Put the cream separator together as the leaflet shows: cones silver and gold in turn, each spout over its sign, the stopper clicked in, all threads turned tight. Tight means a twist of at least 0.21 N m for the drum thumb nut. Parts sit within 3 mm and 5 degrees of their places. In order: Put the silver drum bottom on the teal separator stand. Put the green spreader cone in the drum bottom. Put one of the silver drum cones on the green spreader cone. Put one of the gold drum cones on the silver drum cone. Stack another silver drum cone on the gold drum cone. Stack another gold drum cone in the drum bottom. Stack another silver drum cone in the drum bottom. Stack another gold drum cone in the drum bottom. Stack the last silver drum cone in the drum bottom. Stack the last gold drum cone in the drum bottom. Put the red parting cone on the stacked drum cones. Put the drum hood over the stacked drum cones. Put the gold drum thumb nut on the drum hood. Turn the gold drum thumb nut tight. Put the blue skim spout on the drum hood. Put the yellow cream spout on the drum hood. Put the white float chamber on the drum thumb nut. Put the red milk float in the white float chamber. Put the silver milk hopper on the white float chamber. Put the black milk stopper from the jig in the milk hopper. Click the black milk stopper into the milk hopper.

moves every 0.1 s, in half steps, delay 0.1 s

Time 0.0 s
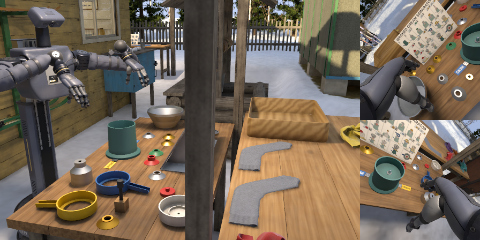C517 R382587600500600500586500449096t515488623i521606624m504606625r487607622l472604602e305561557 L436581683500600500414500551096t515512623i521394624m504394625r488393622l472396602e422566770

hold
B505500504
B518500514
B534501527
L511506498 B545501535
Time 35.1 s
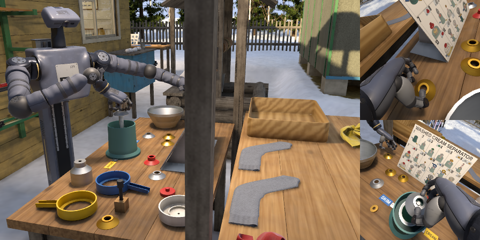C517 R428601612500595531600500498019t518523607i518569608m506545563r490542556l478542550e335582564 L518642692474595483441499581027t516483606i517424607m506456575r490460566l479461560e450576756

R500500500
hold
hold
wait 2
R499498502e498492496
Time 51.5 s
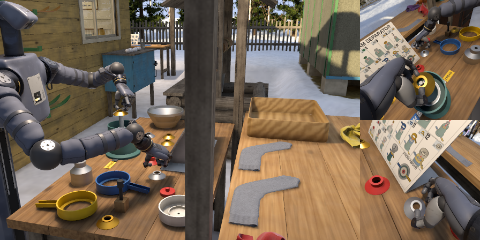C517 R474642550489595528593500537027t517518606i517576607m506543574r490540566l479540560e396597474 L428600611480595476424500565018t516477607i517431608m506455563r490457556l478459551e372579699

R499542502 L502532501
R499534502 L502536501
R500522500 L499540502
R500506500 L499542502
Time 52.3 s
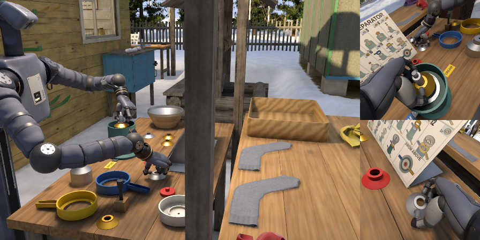C517 R474651550489595529593499537023t516520606i517573607m506543574r490540566l479540560e395600475 L428618612478595477424499565018t516477607i517431608m506455563r490457556l478459551e368585698

Ri500495500 L500518500t500498499i500502499
Rt500501500i500495500 Lt500501500i500499500
Rt500501500i500495500 Lt500503500i500498500
Rt500498500i500499500 Lt499504500i499496500
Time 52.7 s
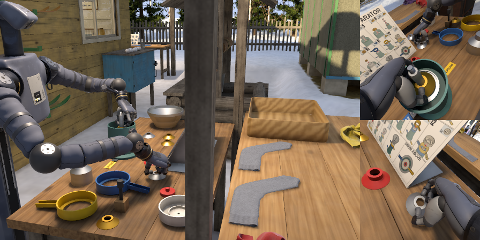C517 R473651550489595529593499537019t516522606i517569608m506543574r490540566l479540560e395599475 L428621612478595477424499565019t516477607i517431608m506455563r490457556l478459551e368585699

Rt500502499i500498499m500500499r500500499l500500499 Lt499505500i499494500m500501503r500501502l500501501
Rt501506498i501495498m500500497r500500497l500500497 Lt500503500m500501506r500500504l501502505
Rt501509498i502492497l501500497 Lr500501504
Rm500500497r500500497 Lm500500506r500503504
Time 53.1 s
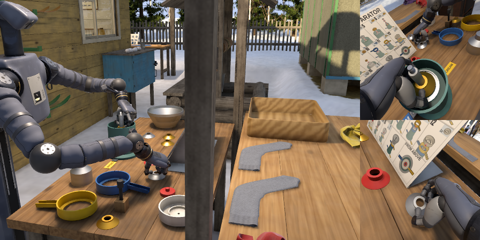C517 R473651550489595529593499537018t517523607i517568608m506543572r490540564l478540558e395599475 L428621612478595477424499565026t515482607i516425608m506456567r490457559l479460554e368585699

Ri501491496m500500497r500500497l501501498 Lm500500505r500502504l500500502
Rm500500497l501500498 Lm500500504r500501505l500500502
Rm500500497r500500497l500500498 Lm500500503
Rm500500497r500500497l500500498 Ll500500502
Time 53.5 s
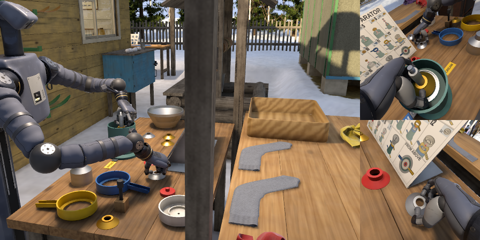C517 R473651550489595529593500537018t518523607i517568608m506543569r490540561l479540555e395599475 L428621612478595477424499565027t516482607i516425608m506456573r490460564l479461557e368585699

L500496500
Rt499507497i501492497m500500497r500501497l500501498 L500476500l500500502
Rt499504498i501494498m500500497l500501498 L500450500
Rt499503498i501495498m500501498r500501499 L501428498
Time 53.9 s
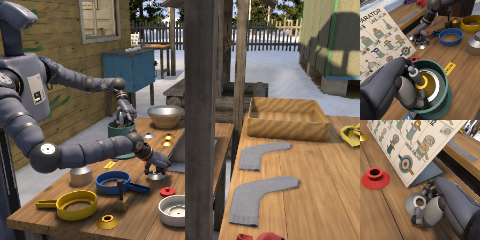C517 R473651550489595529593500537018t518523607i517569608m506543565r490541557l478541553e395599475 L428615612479595477424499565027t516482607i516425608m506456574r490460566l478461559e369583699

R500496500r500502500 L499416497i500499500
R497478505500498500500e507486493 L502424501500498500500
R492454512500496500500m500500501 L508446506500496500500
R480434530500492500500 L526482515500488500500
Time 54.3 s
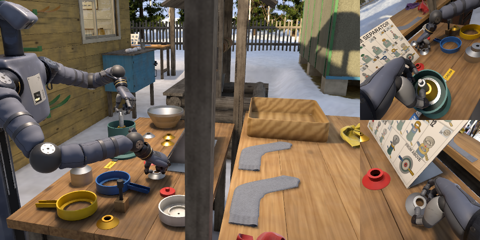C517 R473646551489595529593499538018t518523607i517569608m506544564r490542557l478541552e396597474 L429600612479595476423499564027t516482607i516424608m506456574r490460566l478461560e373579699

R466426547500488500500 L545512526500480500500
R459424559500484500500t498503498i501494498l500500501 L558536535500472500500
R457426563499484502500t498504498i501493498l501500500 L567548541500466500500
R455426566501486503500t498505498i501492497m500501499r499500499l500500499 L569556540500464500500
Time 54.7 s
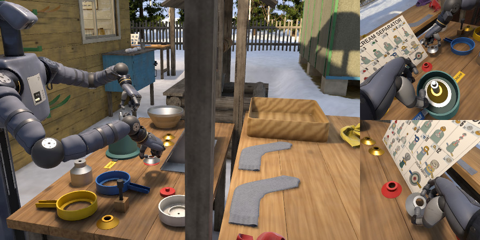C517 R464630562486595527588500547018t517523607i517569608m506544565r490542557l478541552e400593475 L441606619484595473412499548027t516482607i516424608m506456574r490460566l478461560e372580698

R453428565502486501500t499506498m500501498 L568558539501464498500
R452430566500484500500t500507497i502491496r500501499l500501499 L566560538501464498500
R452432566500484500500i502490496r500501499 L568560539501464498500
R451434568500484500500 L568560539501464498500e510518485
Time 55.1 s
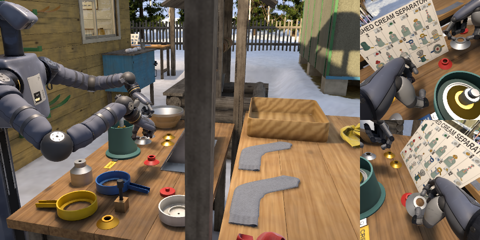C517 R454615577483595526582500557019t517523607i517569608m506545563r490543556l478542551e406590481 L456619627492595470403499523027t516482607i516424608m506456574r490460566l478461560e373585696

R451436571499486502500 L566560538501464498500
R449438571501486503500t499505498i501493497 L566560538501464498500
R449440571502484501500t499503498i500495498e533472551 L564564537501464498500
R447442573500484500500m500500501r500500501l500499501e532468556 L563560536501464498500
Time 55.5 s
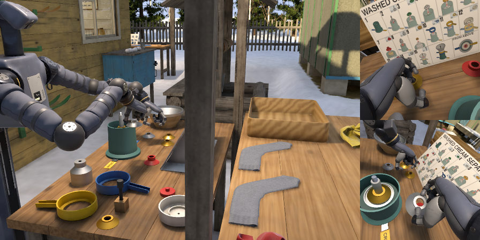C517 R443601592480595524576500565019t517523607i517569608m506545563r490543556l478542551e413584492 L471632636500595469400499497027t516482607i516424608m506456574r490460566l478461560e376590691

R446446575500486500500i501494498r500499501 L559554531501468498500
R446458575500486500500m500499502 L545542523501474498500
R451472568500488500500 L530530516501482498500
R462500552502490501500 L516514509501490498500
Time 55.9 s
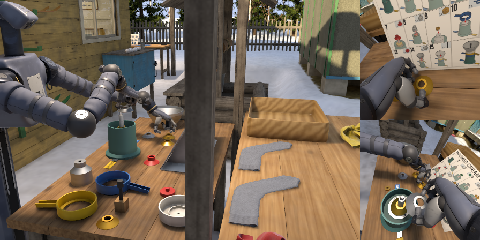C517 R432593606478595521569500572018t517523607i517569608m506544564r490542557l478541552e418579506 L480641641506595470402499479027t516482607i516424608m506456574r490460566l478461560e380595685

R475526533502492501500
R488540514
R498540503
R500526500
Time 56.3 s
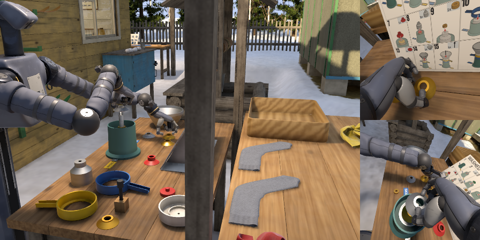C517 R428598612476595520566500575018t517523607i517569608m506544565r490542557l478541552e417583509 L481642642507595470403500476027t516482607i516424608m506456574r490460566l478461560e381595685

R500508500
hold
hold
R498512499501500498500 L500518500
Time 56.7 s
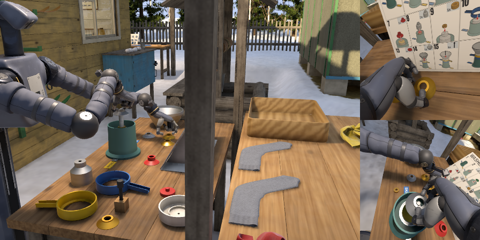C517 R428600612476595521566500575018t517523607i517569608m506544565r490542557l478541552e416584508 L481642642507595470403500476027t516482607i516424608m506456574r490460566l478461560e381595685

R497526501502500497500 L501538503
R497538501 L500542500
R498546499 L500534500
R499552497 L500520500
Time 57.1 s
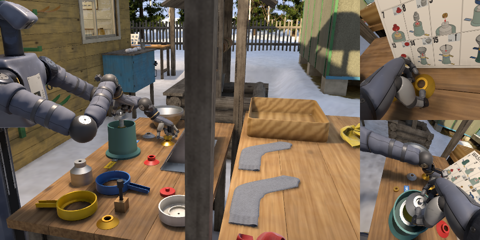C517 R427608612478595521566499575018t516523607i517569608m506544565r490542557l478541552e414589507 L482650642507595470403500476027t516482607i516424608m506456574r490460566l478461560e380598683

R501552498 L500506500501500498500
R500548500
R500540500
R500524500
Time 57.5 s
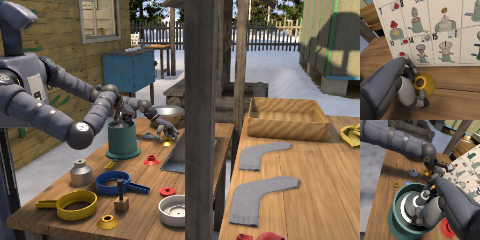C517 R428618612478595522566498575018t516523607i517569608m506544565r490542557l478541552e411594506 L482651642508595470403500476027t516482607i516424608m506456574r490460566l478461560e380598683

hold
hold
Rt500502499i501496498r500500501l501500501 Lt501496500i501505500
Rt500501500i500499500r500500501l500500501 Lt501495500
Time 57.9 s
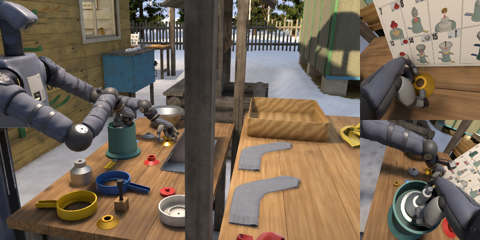C517 R428619612478595522566498575018t516523607i518569608m506544565r490542558l478541552e411594506 L482651642508595470403500476024t516480607i517426608m506456574r490460566l478461560e380598683

Rt500499500i500501500r500500499l500500499 Li501505500
Rt500497500i500502500r500500499l500500499 Li500505500
Rt499496500i499504500 Li500505500
Rt499495500i499507500m500499503r500499502l500500501 Li500505500
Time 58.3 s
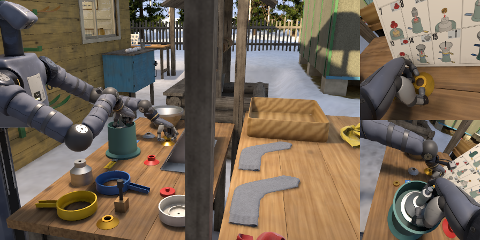C517 R428619612478595522566498575023t516520607i517572609m506544565r490542557l478541552e411594506 L482651642508595470403500476019t517478607i517432608m506456574r490460566l478461560e380598683

Rt500497500i499505499m500500506r500497503l501498505 Li500501499
Rm500500506r500499506 Lt500496498i501503498m500500498r500500499l501500499
Rm500500503l501499503 Lt500493497i501506497m500500497r500500497l501500497
Rm500500504r500500503l500500502 Lt500493497i501508497m500500497
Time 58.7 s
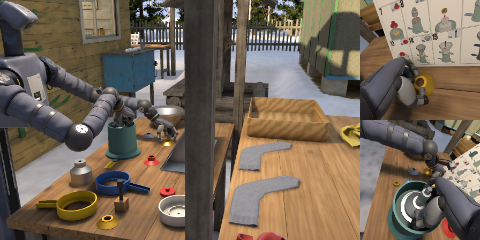C517 R428619612478595522566498575027t516518607i516576608m506544571r490540563l479539556e411594506 L482651642508595470403500476018t517477607i517431608m506456572r490460564l479461558e380598683

Rm500500504r500500502l500500502 Lt500492497i501510496m500500497r500500497l501500497
Rm500501505r500500502 Lm500500497r500500497l501500498
Rm500501504r500500502l501500502 Lm500500497l500500498
Rr500500502 Lm500500497r500500497l500500498
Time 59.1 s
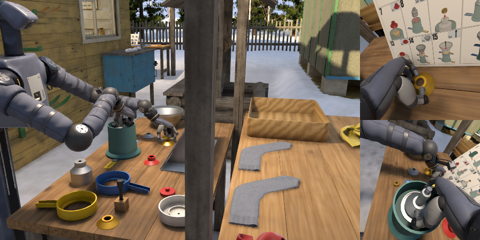C517 R428619612478595522566498575027t516518607i516576608m506544576r490540565l478539558e411594506 L482651642508595470403500476018t517477607i517431608m506456569r491460561l479461555e380598683

Rm500500501
R500496500 Lm500500497r500499497l500499498
R499476502m500500499e512482501
R499450502 Lm500500497l500499498
R498426499m500499498 Lr499499498
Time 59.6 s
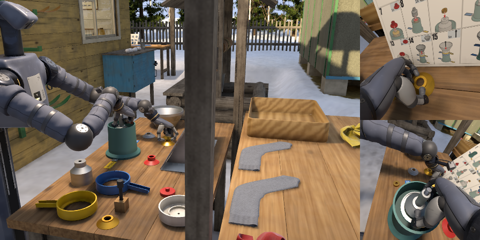C517 R428616612478595522566498575027t516518607i516576608m506544576r490540566l479539559e413591506 L482651642508595470403500476018t518477607i517431608m506456565r491459558l479460553e380599683

R498416499t500499500i500501500 L497496501
R501430491498502499500 L494476498500504500500m500499499r499499499l500499499
R508454478498506499500m500500499 L489452495500510500500
R517482454500512500500 L474430485500520500500
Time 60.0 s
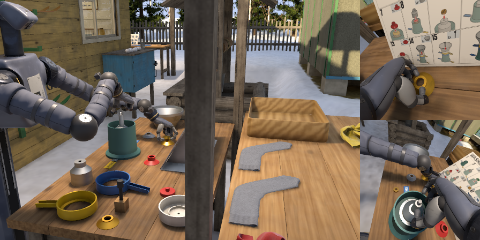C517 R428600610479595521567498574028t516517607i516576608m506543575r490540566l479539559e416584506 L480646642507595470402501479019t518477607i517431608m506455563r490458556l478459551e379597685

R526504430502518501500 L456420472500528500500e486458539
R534520414500524500500 L445416467500532500500
R539528408500526500500 L442416465499534502500
R542532407500526500500 L437420464499536502500
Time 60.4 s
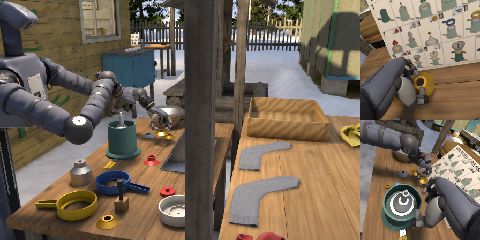C517 R434602596482595525577498564028t516517607i516577608m506544574r490540566l479539559e412586491 L471630636501595470400501498019t518477607i517431608m506455563r490458556l478459551e376588692

R543532409500526500500 L437422464499536502500
R546534412499526502500 L436422463499534502500
R551536416499526502500e465502442 L434422462499534502500
R556536419500526500500 L432424461499534502500
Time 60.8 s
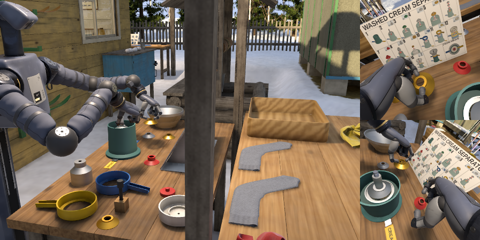C517 R444609577486595528588499547028t516517607i516577608m506544574r490540566l479539559e404589477 L457614628493595470403501523019t518477607i517431608m506455563r490458556l478459551e373582697

R559538421498526499500 L432428458499534502500
R564538425498526499500 L430432457499534502500
R569538431500526500500 L427434457499534502500
R573540436500526500500 L427446457499532502500
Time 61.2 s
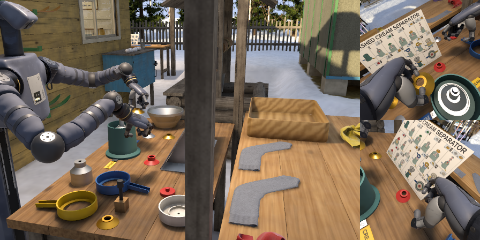C517 R458617560492595530596499529028t516517607i516577608m506544574r490540566l479539559e398590470 L442598619486595473412500547019t518477607i517431608m506455563r490458556l478459551e374577699

R577540441500526500500 L432462461500530500500
R581538446500528500500 L448494469499524502500
R582538452500528500500 L468524480499518502500
R585540457498526499500e517502524 L487542491499510502500
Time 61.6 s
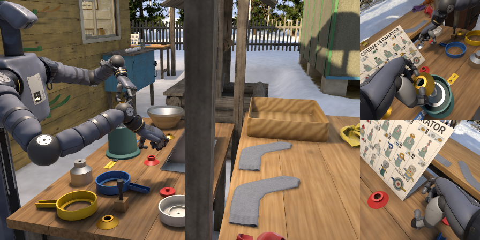C517 R478627546498595531600500507028t516517607i516577608m506544574r490540566l479539559e398592471 L428594612481595476423500564019t518477607i517431608m506455563r490458556l478459551e374577699

R588540461498526499500 L497542498
R591538463498526499500 L500526500
R590536467500526500500
R586534470501526498500
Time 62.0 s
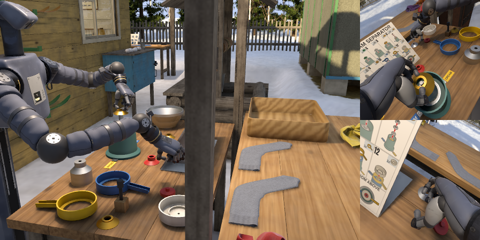C517 R495634539503595530600500491028t516517607i516577608m506544574r490540566l479539559e404592480 L428600611480595476424500565019t518477607i517431608m506455563r490458556l478459551e372579699

R580532475499524497500
R564524481498520499500
R545516487498514499500
R523506494
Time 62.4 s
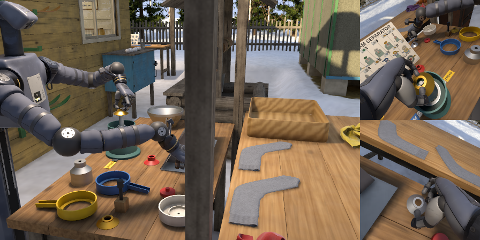C517 R511641533508595530597500474028t516517607i516577608m506544574r490540566l479539559e410591492 L428600611480595476424500565019t518477607i517431608m506455563r490458556l478459551e372579699

hold
Lt499492497i502510496r500499500
R500500500
hold
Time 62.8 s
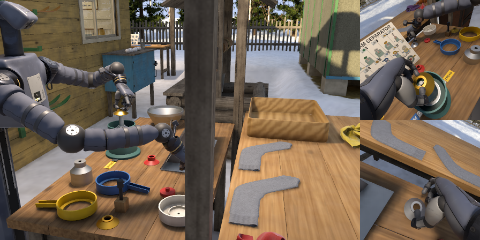C517 R512641533509595529596499473028t516517607i516577608m506544574r490540566l479539559e410591493 L428600611480595476424500565019t517477607i517431608m506455563r490457556l478459551e372579699

R499502502 L500502500
R499518502502502501500 L500512500501500498500
R497536501 L498524499
R498542499502500501500 L498534499
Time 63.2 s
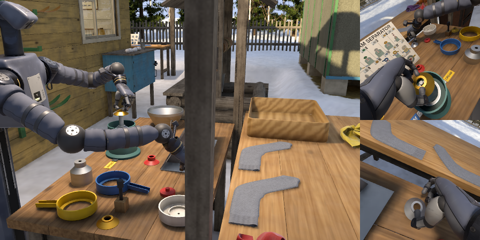C517 R512645533508595530596500473028t516517607i516577608m506544574r490540566l479539559e410592494 L428603611480595477424500565019t517477607i517431608m506455563r490457556l478459551e371580699

R500536500 L500540500
R502520501 L500550500
L500556500499500497500
L500550500
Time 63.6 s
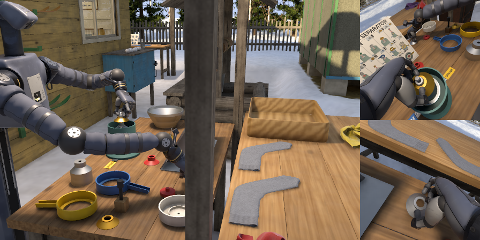C517 R512650533508595530596501473028t516517607i516577608m506544574r490540566l479539559e410593496 L428612611480595477424500565019t517477607i517431608m506455563r490457556l478459551e369583699

L500536500500500500500
L500518500
hold
hold
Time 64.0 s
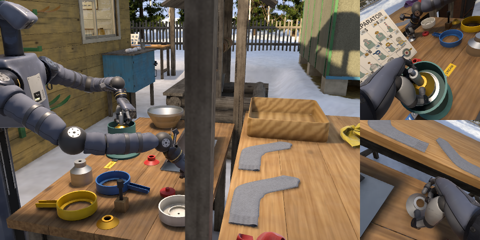C517 R512650533508595530596500473028t516517607i516577608m506544574r490540566l479539559e410593496 L428618611481595477424501565019t517477607i517431608m506455563r490457556l478459551e368585699

Rt500505500i500496500 Lt499494498i501507498
Ri500495500 Lt499498499i500503499
Rt500505500i500495500 Lt500501500i500499500
Ri501495500 Lt500503500i500498500
Ri501495500 Lt500504500i500496500
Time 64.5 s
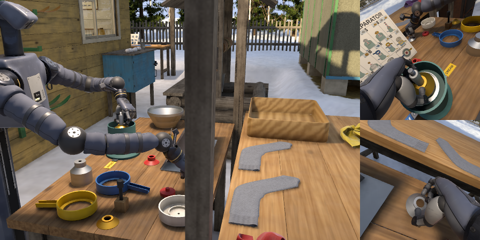C517 R512650533508595530596500473021t516522607i517571608m506544574r490540566l479539559e410593496 L428618611481595477424501565019t517477607i517431608m506455563r490457556l478459551e368585699

Ri501495500 Lt499505500i499494500m500501503r500501502l500501501
Rt500496500i500495500 Lt499503500m500501507r500503504l500501503
Ri500495500 Lm500502507r500502506l501503504
Ri500495500 Lm500500503r500501504l501501505
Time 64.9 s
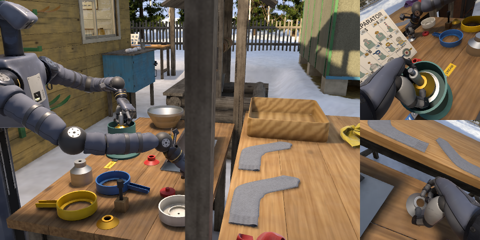C517 R512650533508595530596500473018t516521607i517565608m506543574r490540566l479539559e410593496 L428618611481595477424501565027t516482607i516425608m506456568r490459559l478460553e367585699

Ri501495500 Lm500500503
Ri501495500 Lm500500504r500500502l500500503
Ri501495500 Lt500499499i500500499m500500504r500500502
Ri500495500 Lm500499505r500500502l500500502
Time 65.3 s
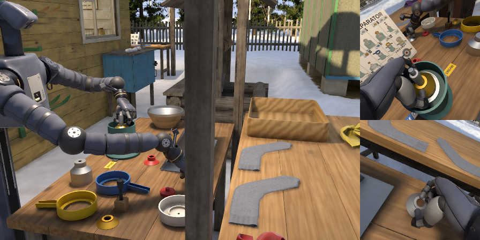C517 R512650533508595530596500473017t516519607i519559608m506543574r490540566l479539559e410593496 L428618611481595477424501565026t516482607i516425608m506457572r490460563l478461558e367585699

Ri500495500 Lm500499504r500500502
Ri500495500 Lr500500502
Ri500497500
Rt500504499i500498498m500500499r500500499 Ll501500501
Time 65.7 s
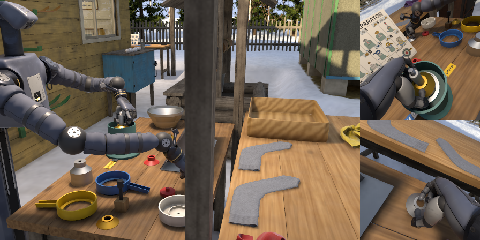C517 R512650533508595530596500473014t516519607i519553608m506543574r490540566l479539559e410593496 L428618611481595477424501565026t516481606i516425607m506456577r490460566l478461559e367585699

Rt500503500i500498500m499500500r499500500
Rt501505500m500500501r499500500 Lm500500499
Rt501505500m500500501r500500501
Rt501505500
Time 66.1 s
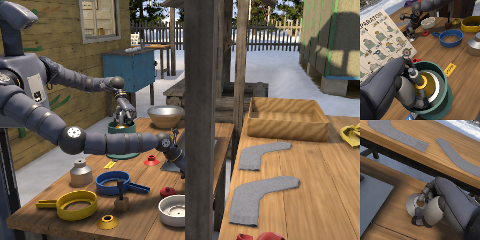C517 R512650533508595530596500473008t517524607i519552608m506543574r490540566l479539559e410593496 L428618611481595477424501565026t516481606i516425607m506456576r490460566l479461560e368585699

Rt500505500 Lm500500499
Rt500505500 Lm500501498
Rt500505500
Rt500505500
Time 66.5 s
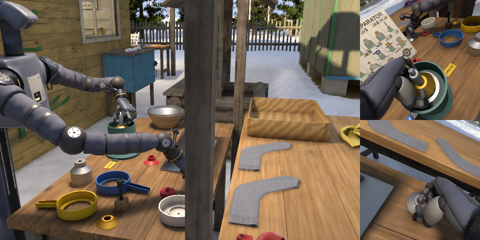C517 R512650533508595530596500473002t517530607i519552608m506543574r490540566l479539559e410593496 L428618611481595477424501565026t516481606i516425607m506456575r490460566l479461560e368585699

Rt500505500
Rt500505499
Rt500505499
Rt500505500
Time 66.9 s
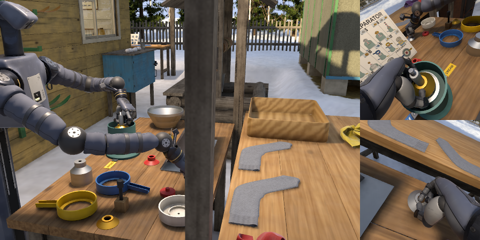C517 R512650533508595530596500473000t517536606i519552608m506543574r490540566l479539559e410593496 L428618611481595477424501565026t516481606i516425607m506457574r490460566l479461560e368585699

Rt500504500
Rt500504500
Rt500497500i499506500 Lm500499500
Rt500489501i498514499
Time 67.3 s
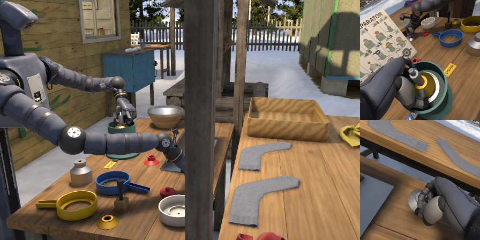C517 R512650533508595530596500473000t517540607i519553609m506543574r490540566l479539559e410593496 L428618611481595477424501565026t516481606i516425607m506457574r490460566l479461560e368585699

Rt499481500i498521499
Rt498481499i498519499
Rt498487500
Rt499494500
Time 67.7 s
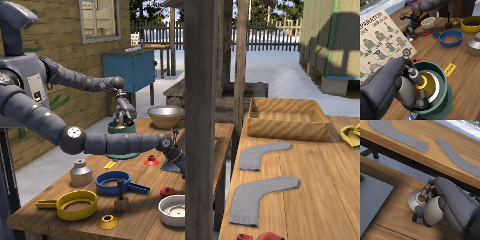C517 R512650533508595530596500473025t516519606i516575607m506543574r490540566l479539559e410593496 L428618611481595477424501565026t516481606i516425607m506456574r490460566l479461560e368585699

R498496499t500498500
R497480501 Lm500501500
R498464499e502486480
R500458500 Le501494503
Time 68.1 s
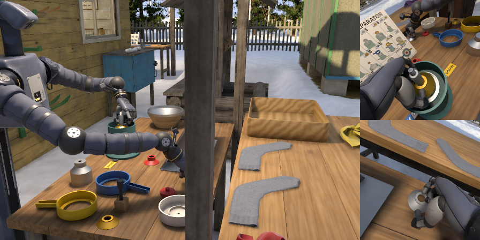C517 R512646533508595530596500473028t516517606i516577607m506543574r490540566l479539559e410592494 L428618611481595477424501565026t516481606i516425607m506457574r490460566l479461560e368585699

R500464500
R499480502
hold
hold
